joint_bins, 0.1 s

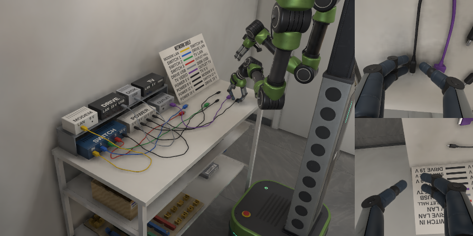R joints -3 -4 128 -42 -97 -94, 497 -277 971, 44 0 -90, -1 100 0, 25, tips 0 -21 146, 12 20 146, -12 21 147. L joints -51 3 95 -31 -71 -122, 405 -105 797, 0 -8 -100, 100 5 0, 19, tips 0 19 146, 12 -18 146, -12 -18 146. Torso joints 642. Base. Camera -371 1600 1764, 49 -71 -51, -81 -58 3

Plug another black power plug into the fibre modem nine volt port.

128 128 128 128 128 128 50 128 128 128 128 128 128 128 128 128 128 128 128 128 128 128 24 128 126 128 128 130 128 128 130 128 128 128 128 128
